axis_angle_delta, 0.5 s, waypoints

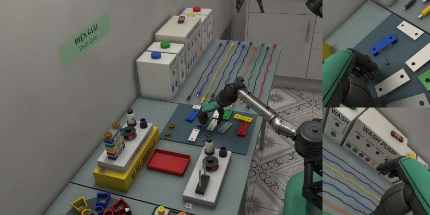R 518 -297 339, 0 0 -100, 100 0 0, 96, tips 15 -12 123, 21 106 124, 4 106 125, -13 107 122, -28 104 102. L 573 255 53, -2 -7 -100, -98 18 0, 39, tips 15 -20 124, 21 -74 126, 4 -73 125, -13 -74 122, -28 -77 110. Base. Camera 292 1412 929, 34 -76 -56, -93 -35 -8

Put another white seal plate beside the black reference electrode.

right position: 0.0 0.0 0.0
left position: 0.2 -1.6 -1.2; rotation: -0.46 -0.85 0.25 0.2; gripper: 4.0; thumb: 0.0 0.0 0.0; middle: 0.0 -0.1 0.0; ring: 0.0 0.0 0.0; little: 0.0 0.0 0.0
base: 0.0 0.1 0.0
